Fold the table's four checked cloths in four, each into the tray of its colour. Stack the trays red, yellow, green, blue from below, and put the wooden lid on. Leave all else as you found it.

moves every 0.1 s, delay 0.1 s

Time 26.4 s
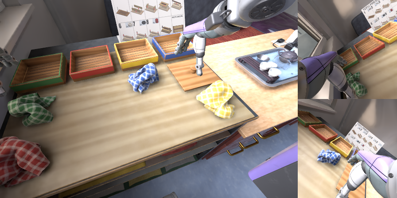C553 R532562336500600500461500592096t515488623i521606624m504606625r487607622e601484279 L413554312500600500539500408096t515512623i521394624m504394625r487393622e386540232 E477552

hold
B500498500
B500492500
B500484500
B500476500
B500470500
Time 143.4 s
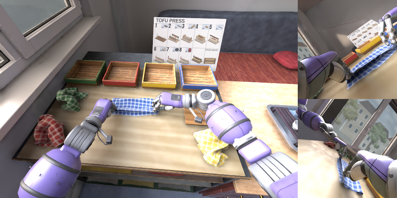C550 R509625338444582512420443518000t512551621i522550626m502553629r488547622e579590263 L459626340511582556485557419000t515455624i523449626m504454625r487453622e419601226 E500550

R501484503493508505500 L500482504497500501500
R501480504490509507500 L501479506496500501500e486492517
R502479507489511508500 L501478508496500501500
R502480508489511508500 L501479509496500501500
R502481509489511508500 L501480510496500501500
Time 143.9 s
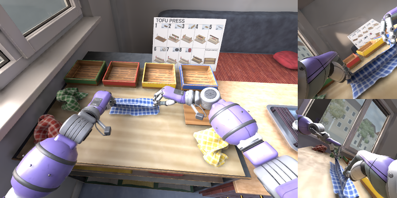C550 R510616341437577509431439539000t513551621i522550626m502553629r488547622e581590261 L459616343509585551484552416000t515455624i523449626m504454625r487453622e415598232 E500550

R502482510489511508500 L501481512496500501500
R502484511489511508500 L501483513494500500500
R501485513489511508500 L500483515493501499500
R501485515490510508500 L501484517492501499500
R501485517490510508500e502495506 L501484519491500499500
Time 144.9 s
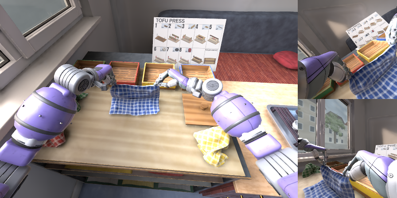C550 R511601357421561510470448580000t513550621i522551626m502552628r488547622e582587265 L460601360512596527484528405000t515455623i523449626m504453625r487453622e414587262 E500550

R502503523494507504500 L501502524494501498500
R501506522494506504500 L500504524494501498500
R502507522494506504500 L500506523495500498500
R501510519496504502500 L500510519497500499500
R501513515498503501500 L500513514498500499500
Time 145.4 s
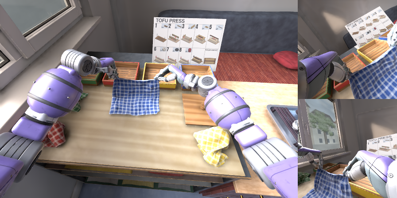C550 R512604369418555512483456588000t513550621i522551626m502552628r488547622e576586271 L461603372516597516484518403000t515454623i523449626m504453626r487453622e420582274 E500550

R500514510 L500513510
R500512506 L500512506
R500507503 L500507503
R500503501
hold
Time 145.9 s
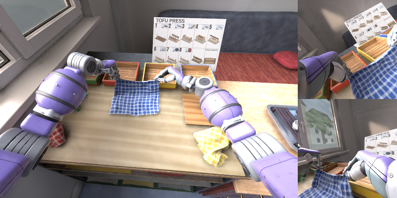C550 R512609373417555513485457589000t513550621i522551626m502552628r488547622e570586274 L461608376517598514484517403000t515454623i523449626m504453626r487453622e423581277 E500550

hold
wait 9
R500498496501499499500 L500499496502500501500
R499496491503497498500 L500497492504500501500
R499494485504496497500 L500496485507499501500
R499494482505494496500 L500495481508499501500
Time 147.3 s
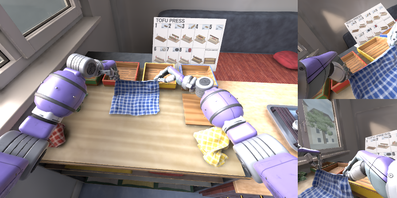C550 R512608371418556512483455588000t513550621i522551626m502552628r488547622e571586273 L461608374516597517484520403000t515454623i523449626m504453625r487453622e422583274 E500550

R498495480506493495500 L500497478508499502500
R498497479507493495500e513502490 L500498478509499502500
R498500479508493495500e512503490 L500502478509500502500
R499502479508492495500 L500504478508500503500
R498504479508491495500 L500506478508500503500
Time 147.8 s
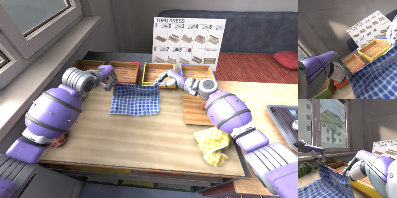C550 R511607361422562510469448580000t513551621i522551626m502553628r488547622e577588268 L460606364512594533485534407000t515454623i523449626m504453625r487453622e417589262 E500550

R498505479508491494500 L499506478508500503500
R498507481509491494500 L498508478508500502500e494508471
R498508482510491493500 L499509479508500501500e496508471
R498510484510490493500 L499512481508500500500
R498512484510489493500 L499514482507500499500
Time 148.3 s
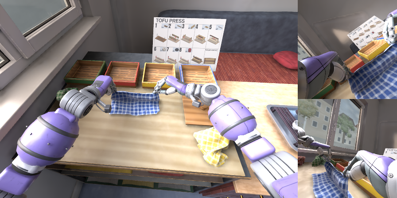C550 R510610351428568509452441565000t513551621i522550626m502553628r488547622e580590263 L460609353509588546484547413000t515453623i523449626m504453625r487453622e414595247 E500550

R498514486510489493500 L499516483508500499500
R499514487510490493500 L499517485508499499500
R499515488509491493500 L500518486
R499517488508492494500 L500517488
R499518489507493495500 L499518489
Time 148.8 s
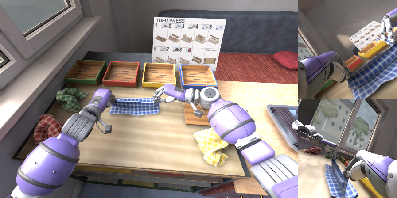C550 R509617343435576509434439544000t513551621i522550626m502553628r488547622e580591262 L459617345510582557485558420000t514453623i523449626m504453625r487453622e417599232 E500550

R499519490506493495500 L499519490
R499515492505494496500 L500516493
R500511495504496497500 L500512495
R500506497 L499506498
R500502499501499499500
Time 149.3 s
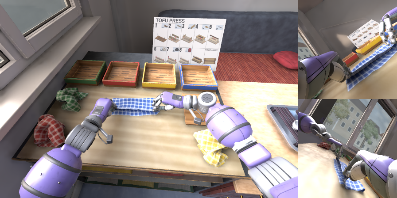C550 R509625339440579510426440530000t513551621i522550626m502553628r488547622e578592260 L459625341510582557485557420000t514452623i523449626m504453626r487453622e420601226 E500550

hold
hold
R500501499 L500500498
R500501498 L500501497
R500501497 L500501496
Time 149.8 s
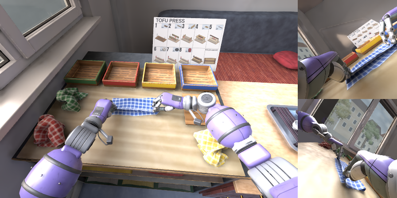C550 R509626338441580510425441529000t513551621i522550626m502553628r488547622e578592260 L459626340510582557485557420000t514452623i523449626m504453626r487453622e420601225 E500550

R501500497 L500501496
R501501496 L500501495
R500501497 L500500496
L500500497
R500500499
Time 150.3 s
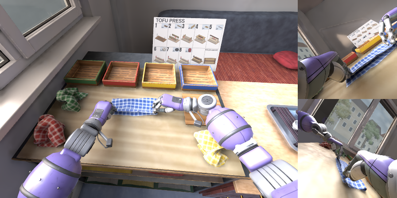C550 R509626337441580510425441529000t513551621i522550626m502553628r488547622e579593259 L459626338510582557485557420000t514452623i523449626m504453626r487453622e420601223 E500550

hold
hold
Rt508531480i496475487 Lt506465478i495527486
Rt506520488i497483491m503488492r499504500 Lt505476486i496519491m501506495r500496500
Rt503497499i499499498m502501496r500507499 Lt502499497i498502497m500492499r500489500
Rt502480503i499512500m501513499r499519502 Lt501517502i499489501m500484501r500485500
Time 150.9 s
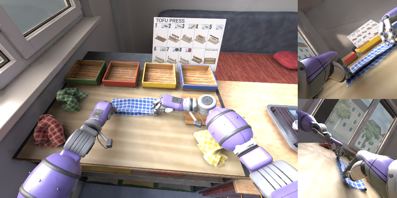C550 R509626336441580510425441529000t513551621i522550626m503553628r488548622e579593259 L459626338510582557485557419000t514452623i523449626m504453626r487452622e420601223 E500550

Rt502476504i500513500m500510497r500514501 Lt501520502i500486500m501485500r500489500
Rt503475504i498514499m500509497r500509500 Lt501523504i498486499m501487500r500492500
Rt501489502i499507500m500503499r501502498 Lt500510501i499493499m501494499r500496500
Rt500498500i499502500m501500500 Lt500502500i499499499m500498500
Rt499502500i500498500m500499500r500501500 Lt500498500i500502500m500501500
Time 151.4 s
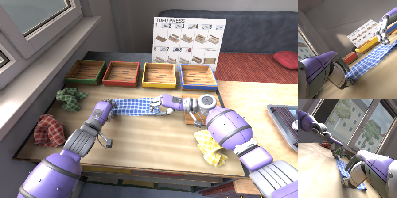C550 R509626336441580511425441529025t516527624i521566625m504566625r488564621e579593259 L459626338510582557485557420024t515473624i521433625m504434625r487436622e420601223 E500550

Rt499503500i500498500m500499500
Rt500502500
Rt500501500
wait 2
R502500499 L500500498
R504500498 L500500495
R507500496 L499500492
R508500496 L499500491
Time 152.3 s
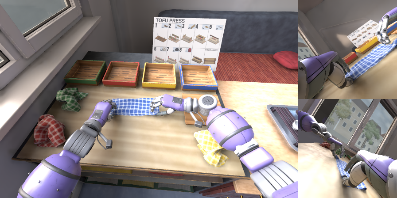C550 R510626336441580510425441529020t515530624i521564625m504565625r487565622e579593258 L459627337510582556485557419020t515471624i521436625m504435625r487435622e420601222 E500550

R509500496 L498500490
R509500496 L498500490
R509500497 L497500491
R509500498t500497500i500503500m500503500r500503500 L497500492t500503500i500497500m500497500r500496500
R508500498t500491500i500509500m500508500r500509500 L497500494t500509500i500491500m500491500r500491500
